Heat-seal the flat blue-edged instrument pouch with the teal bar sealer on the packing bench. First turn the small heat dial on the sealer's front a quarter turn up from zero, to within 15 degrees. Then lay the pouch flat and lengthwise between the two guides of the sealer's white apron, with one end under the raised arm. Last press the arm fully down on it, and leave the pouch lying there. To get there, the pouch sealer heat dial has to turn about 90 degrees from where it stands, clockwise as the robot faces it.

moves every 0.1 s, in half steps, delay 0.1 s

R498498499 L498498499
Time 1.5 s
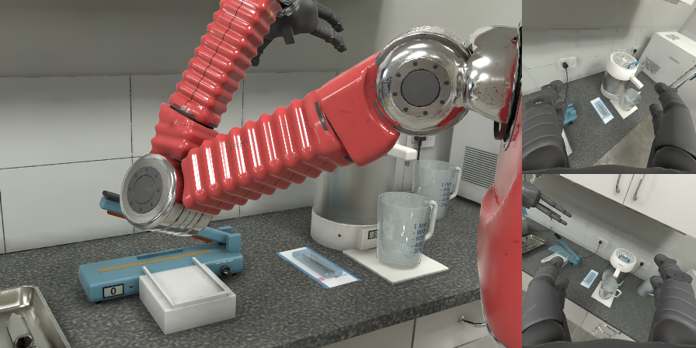C516 R616494479432529567558466574126t518426647i518574647m482574647r482426647e722522420 L515513495521545587597480487126t518574647i518426647m482426647r482574647e471560427

L496504502497498500500t500496500i500504500m500504500r500496500
L489516509496496502500t500493500i500508500m500508500r500492500
L482530519493494502500t500490500i500510500m500510500r500490500
L474538525492492501500t500489500i500510500m500510500r500490500
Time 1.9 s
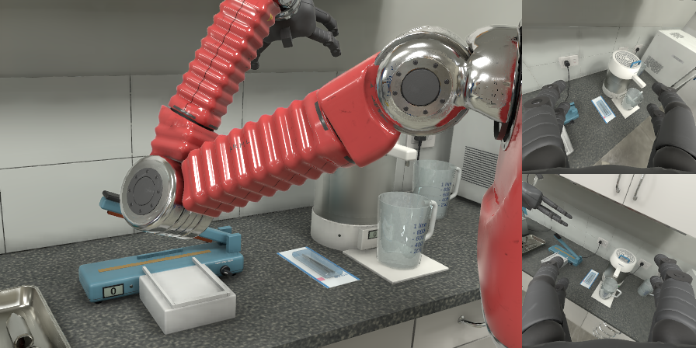C516 R616494479432529567558466574126t518426647i518574647m482574647r482426647e722522420 L513517497518548586598480490117t518567647i518434647m482434647r482566647e472562426

L475540524492492501500t500491500i500510500m500510500r500490500
L479538519493492502500t500493500i500511500m500511500r500489500
L484544516492492504500t500495500i500511500m500511500r500489500
L488552511489490504500t500495500i500511500m500511500r500489500
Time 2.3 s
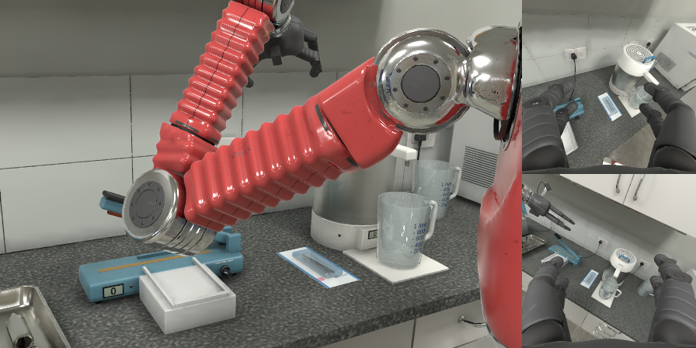C516 R616494479432529567558466574126t518426647i518574647m482574647r482426647e722522420 L508526502513553584598481497094t518557647i518446647m482446647r482554647e473566423

L487570510487488503500t500494500i500511500m500511500r500489500
L485586508486486504500t500493500i500511500m500511500r500489500
L486600507483484504500t500492500i500511500m500511500r500488500
L490602502481482505500t500491500i500512500m500512500r500488500
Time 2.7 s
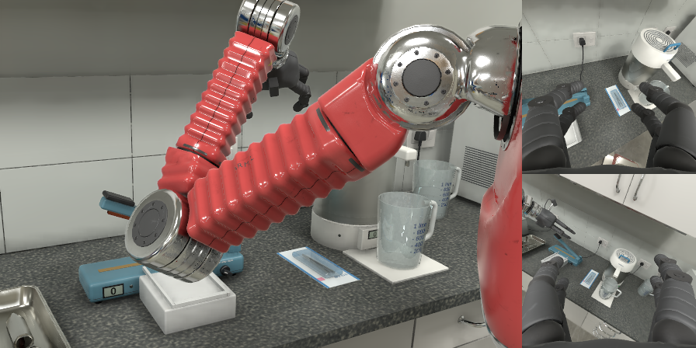C516 R616494479432529567558466574126t518426647i518574647m482574647r482426647e722522420 L505545504503562578598484509074t518549647i518459647m482459647r482541647e475572415

L490606499479480506500t500491500i500512500m500512500r500488500
L490606497479480506500t500491500i500512500m500512500r500488500e515524466
L488606498481482505500t500491500i500512500m500512500r500488500e516522472
R501498498 L486604501481482505500t500491500i500512500m500512500r500488500e511516478
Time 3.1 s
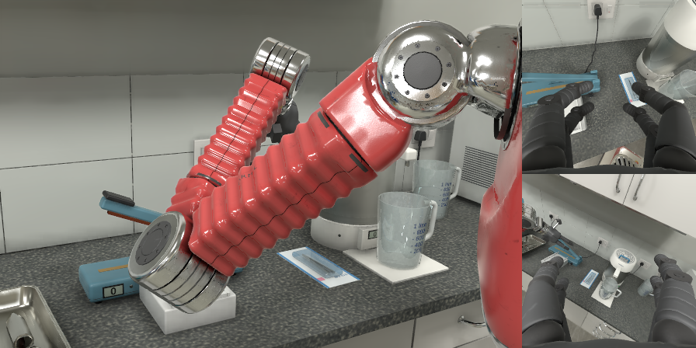C516 R616494479432529567558466574126t518426647i518574647m482574647r482426647e722522420 L502568504490573568597490524049t518538647i518473647m482473647r482527647e478577408

L482606506479482506500t500490500i500511500m500511500r500489500e509512486
L481604510481482505500t500489500i500506500m500506500r500494500e494494495
L481602513481482505500t500489500i500505500m500505500r500496500e485482503
L480596515481482505500t500489500e488484514
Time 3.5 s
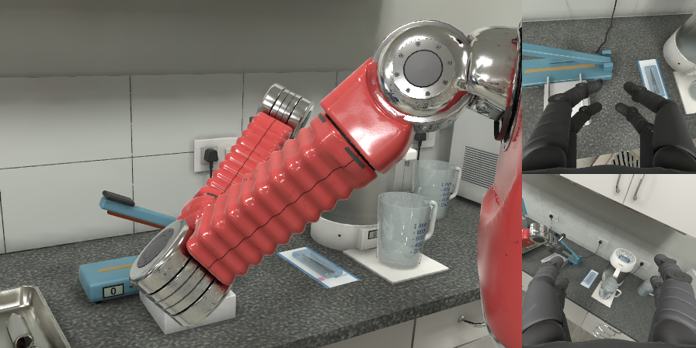C516 R616494479432529567558466574126t518426647i518574647m482574647r482426647e722522420 L498591506479581554593499538026t518525647i518482647m482482647r482518647e477576406

L481588513483484504500t500496499i500508498m500508498r500493498e486480520
L485574511487488503500t500489495i500518492m500518492r500481492e483478520
L486556507490490502500t500497500i500499500m500499500r500500499e481474520
L491538505492494501500t500496499i500502499m500502499r500498499e489482517
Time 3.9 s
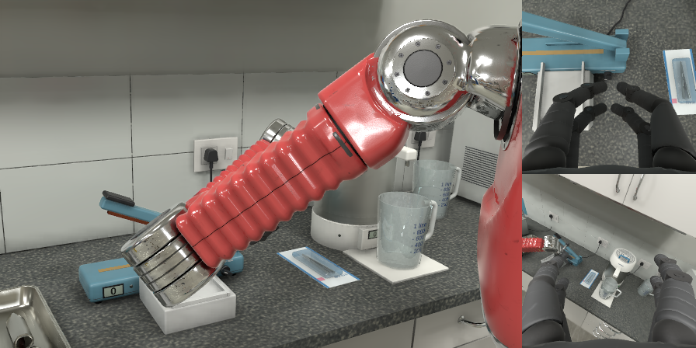C516 R616494479432529567558466574126t518426647i518574647m482574647r482426647e722522420 L494608508472586543588506547004t518514644i518494643m482493643r482507643e474572411

L496520502494496501500t500502503i500490504m500491504r500509504e497492510
Lt500501501m500494502r500506502
Lr500505502
L498498499
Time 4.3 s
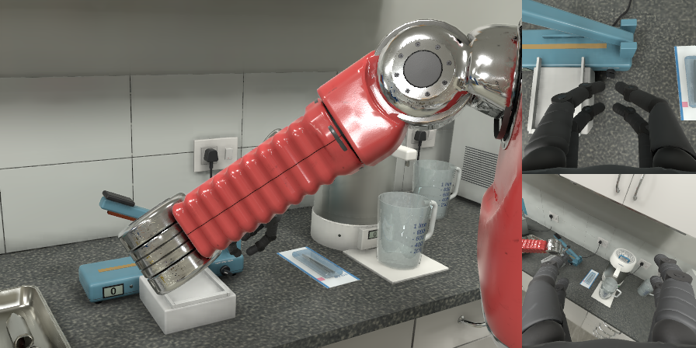C516 R616494479432529567558466574126t518426647i518574647m482574647r482426647e722522420 L494611508470587540587507548015t518516647i518485646m482485647r482515646e474571412

L498498499m500499500
hold
hold
hold
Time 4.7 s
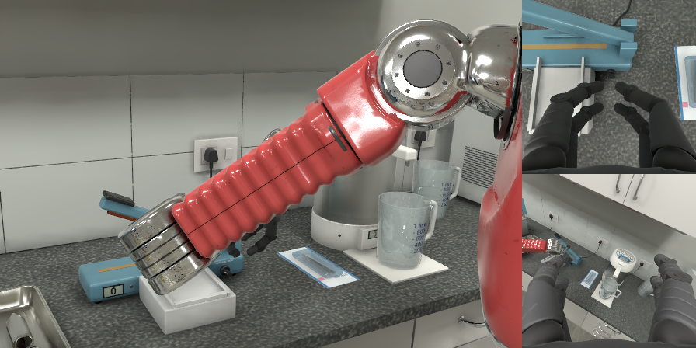C516 R616494479432529567558466574126t518426647i518574647m482574647r482426647e722522420 L494611508471587540587507548015t518516647i518485647m482484647r482516647e474571412

hold
hold
L500496497
hold
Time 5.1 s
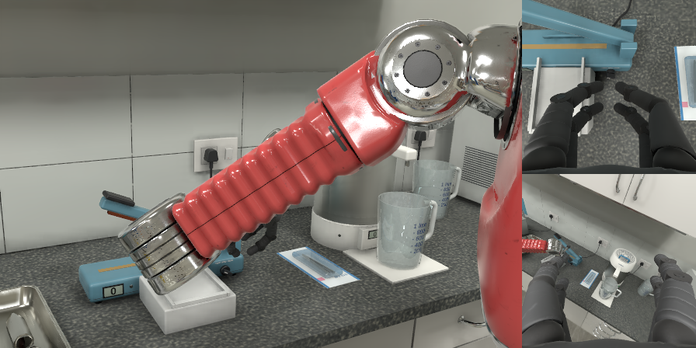C516 R616494479432529567558466574126t518426647i518574647m482574647r482426647e722522420 L494611508471587540587507548015t518516647i518485647m482484647r482516647e474571412

hold
hold
L497504503496500499500
L494514508491498498500
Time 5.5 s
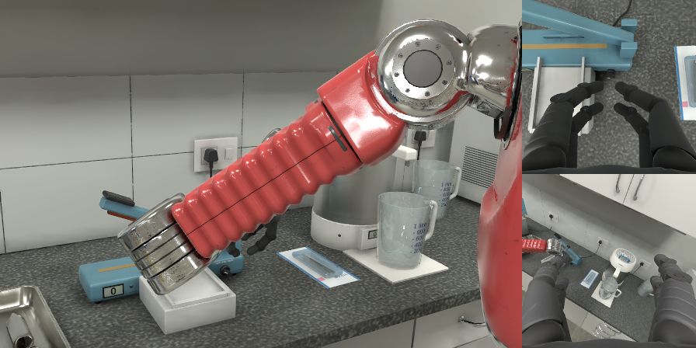C516 R616494479432529567558466574126t518426647i518574647m482574647r482426647e722522420 L494611508471587539587507548015t518516647i518485647m482484647r482516647e474571413

L490524512486496498500
L490532515481494497500e501490543
L486540520475492495500e502482554
L482546522474492494500
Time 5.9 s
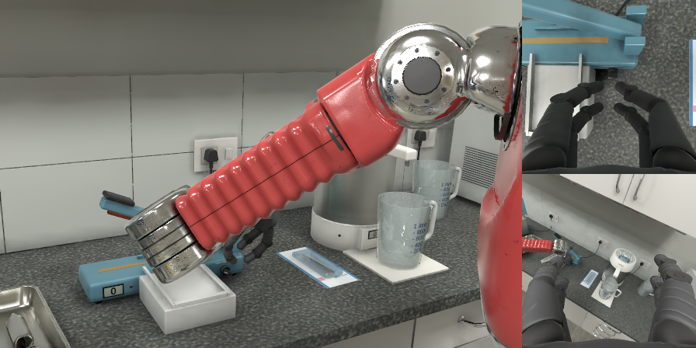C516 R616494479432529567558466574126t518426647i518574647m482574647r482426647e722522420 L491619511471592526585513551015t518516647i518485647m482484647r482516647e475569421

L483544520474492494500
L490542515477494494500
L494532510483496496500
L497526503487498497500
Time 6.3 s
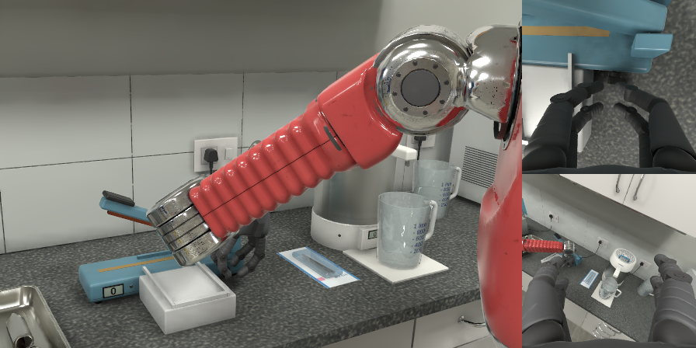C516 R616494479432529567558466574126t518426647i518574647m482574647r482426647e722522420 L489628515474596508583518552015t518516647i518485647m482484647r482516647e480570431

L500518500488498498500
L500514500487498503500e512498526
L498516499485498506500e511494530
L497520497484498507500t500503502e513492529
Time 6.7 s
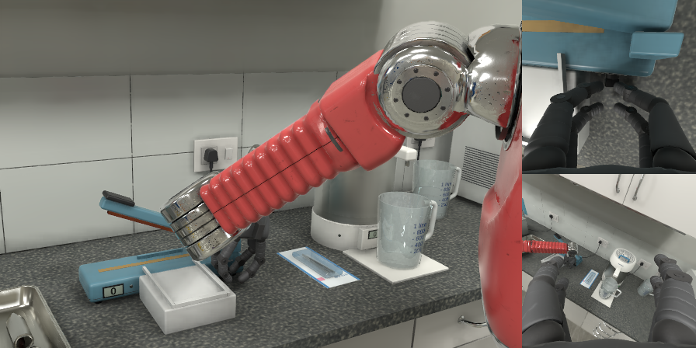C516 R616494478432529567558466574126t518426647i518574647m482574647r482426647e722522420 L489630515473596500583523551013t519513645i518485647m482484647r482516647e483569437

L495520496486498507500e512494523
L495510496494500508500t500504502e504492514
L498506496505502507500e488488498
L500502497513504503500t500504502
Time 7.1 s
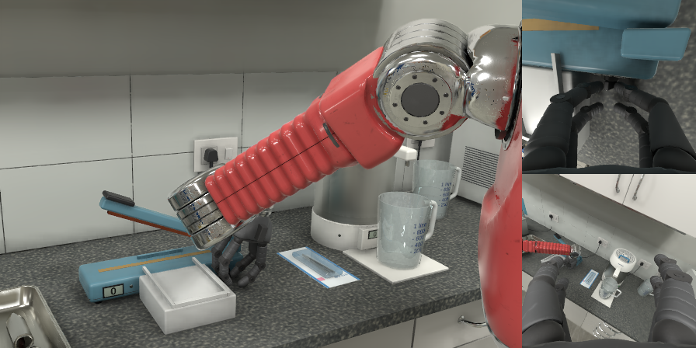C516 R616494479432529567558466574126t518426647i518574647m482574647r482426647e722522420 L489632515468595496581529550016t519516646i518484647m482484647r482516647e483567440

L501500496521508499500t500503502
L501494498523510498500
L501492498514508499500t500499500
Lt500498499
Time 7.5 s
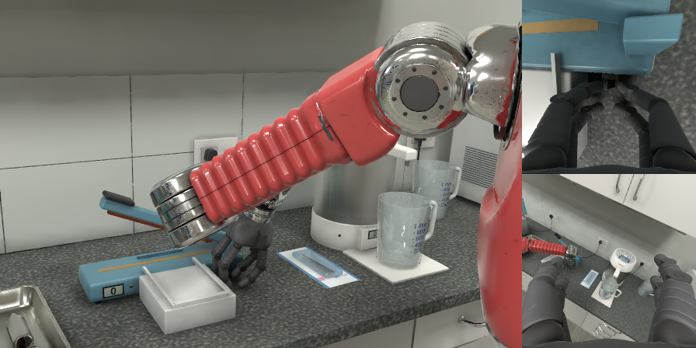C516 R616494478432529567558466574126t518426647i518574647m482574647r482426647e722522420 L489632515469594510584523549018t519519648i518484647m482484647r482516647e478565434

Lt500497499
hold
Lt500496499i500502500m500502500r500498500
L500496497500502500500t500494499i500505500m500505500r500495500
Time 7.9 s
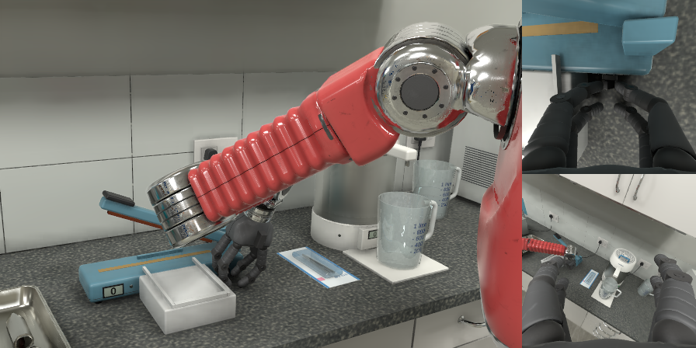C516 R616494479432529567558466574126t518426647i518574647m482574647r482426647e722522420 L489632515469594510584523549015t519515647i518484647m482484647r482516647e478565434

L501496498500504500500t500494500i500505500
Lt500495500i500505500m500505500r500495500
L500498500497500503500t500501500i500501500m500505500r500495500
L500498500496500507500i500501499m500505500r500495500
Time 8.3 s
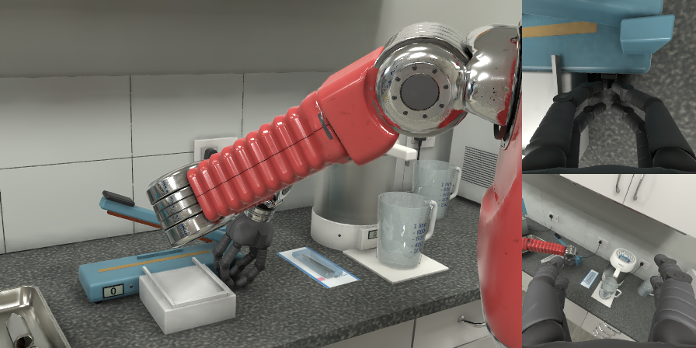C516 R616494479432529567558466574126t518426647i518574647m482574647r482426647e722522420 L489632515468594510585524547009t519511647i518486648m482490647r482510647e478565434

L500500500493500512500m500505500r500495500
L503500500489500519500t500494498i500509496m500506497r500494497
L504500501487500525500t500483492i500525488m500521488r500480488e527506536
L504500501484500528500t500474486i500538478m500533477r500467477e528498544
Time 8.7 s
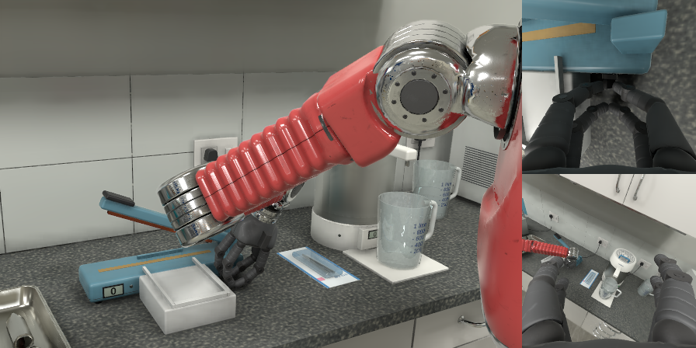C516 R616494479432529567558466574126t518426647i518574647m482574647r482426647e722522420 L489632515456590504581538545007t519510646i518487647m482494646r482505646e482567439

L504498501484500528500t500472484i500541473m500535474r500465474e530494546
L504498501484500528500e534494544
L504498501484502528500i500538474e535496542
L504498501484502528500e538498542
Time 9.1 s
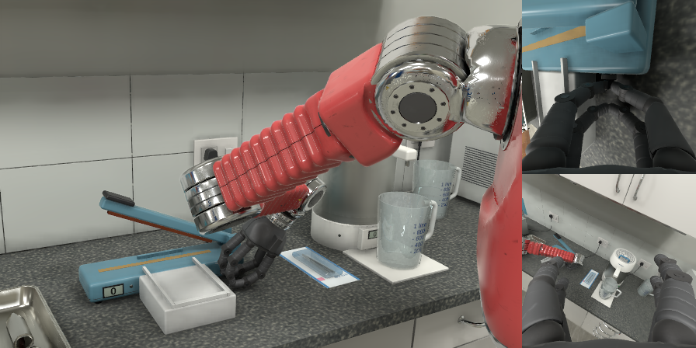C516 R616494479432529567558466574126t518426647i518574647m482574647r482426647e722522420 L489632515439579494571559539003t519508646i518490646m482495645r482504645e489565449

L504498501485500527500e539498538
L504496501489500519500
L503496500495500512500e516496518
hold
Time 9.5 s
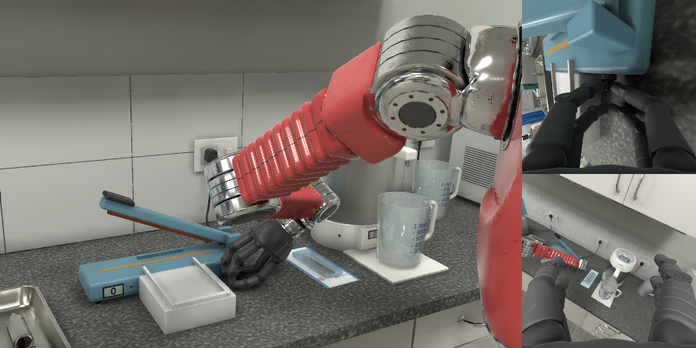C516 R616494479432529567558466574126t518426647i518574647m482574647r482426647e722522420 L489632515428568488561571534003t519509646i518490646m482495645r482504645e495565455

R500496497
L501494498500500500500
hold
L503496500499500502500
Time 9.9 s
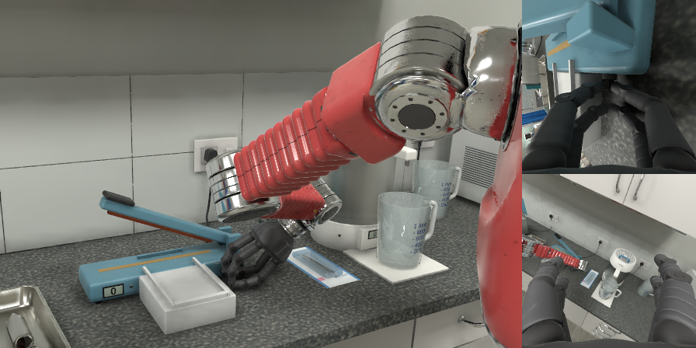C516 R616494479432529567558466574126t518426647i518574647m482574647r482426647e722522420 L489632515427568487561572534003t519509646i518490646m482495645r482504645e495565455

L503498500494500510500e518498515
L503498500490502518500
L503496500493502515500
hold
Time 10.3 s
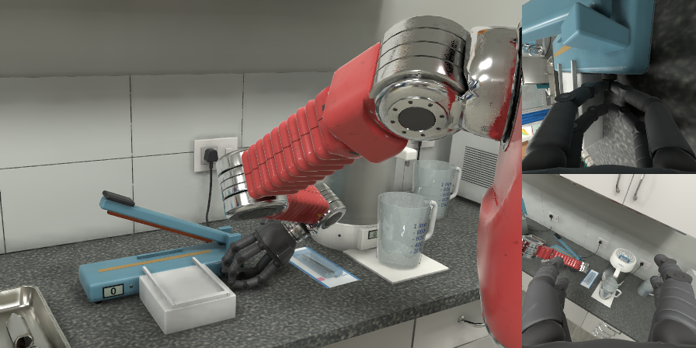C516 R616494479432529567558466574126t518426647i518574647m482574647r482426647e722522420 L489632515422560484554578530003t519509646i518490646m482495645r482504645e499565458

hold
hold
L500494500509500486500t500479489i500529483m500527483r500473483e474478497
L500490500515500476500t500493497i500511496m500510496r500490496
